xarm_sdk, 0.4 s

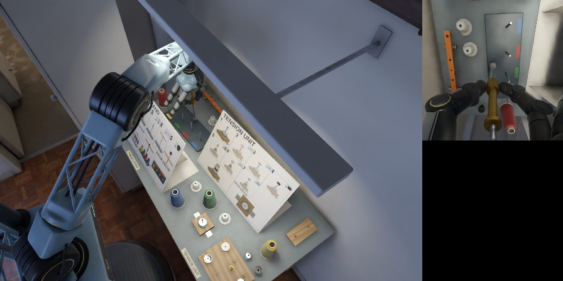R 714 461 1003, 0 0 -100, -99 -11 0, 19, tips 0 -22 176, 30 122 160, 0 20 178, -30 122 160. Base. Camera 419 -375 1982, 23 51 -83, 90 -44 -2
arm.set_servo_cartesian([714.2, 461.4, 1003.3, 179.9, -0.3, -83.8])
arm.set_gripper_position(103)
arm.move_thumb(0.0, -21.7, 175.8)
arm.move_index(30.3, 121.9, 159.6)
arm.move_middle(0.0, 20.1, 177.5)
arm.move_ring(-30.3, 121.8, 159.7)
base.move(0.0, 0.0, 0.0)

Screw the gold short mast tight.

arm.set_servo_cartesian([714.5, 462.2, 1003.7, 180.1, -0.2, -126.3])
arm.set_gripper_position(0)
arm.move_thumb(0.0, -10.8, 171.8)
arm.move_index(30.3, 110.8, 168.5)
arm.move_middle(0.0, 4.1, 171.5)
arm.move_ring(-30.3, 110.6, 168.4)
base.move(-0.1, 0.0, 0.0)
